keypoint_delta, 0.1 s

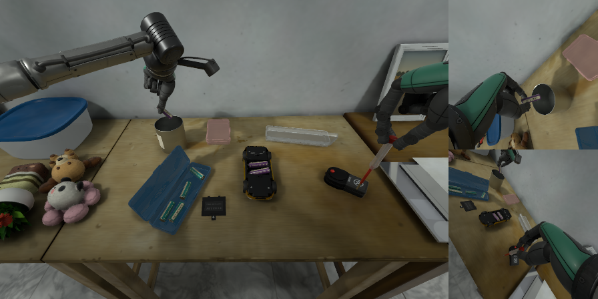R 257 194 237, 1 100 2, -46 -1 89, 3, tips 15 38 125, 24 56 125, 6 57 125, -10 43 56, -22 42 51. L -180 272 489, -36 93 -4, 12 0 -99, 3, tips 15 -34 124, 16 -58 126, 6 -45 63, -10 -43 56, -22 -42 51. Base. Head 5 25. Camera 419, -2 67 75, 100 2 0

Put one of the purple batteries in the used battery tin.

R500500500498500504502500496t501508498i499493497m500498499r500500500l501499501 L501509500500501505501501496t501490497i502509497m500500500r500500500l500500501 B500500500 E499500
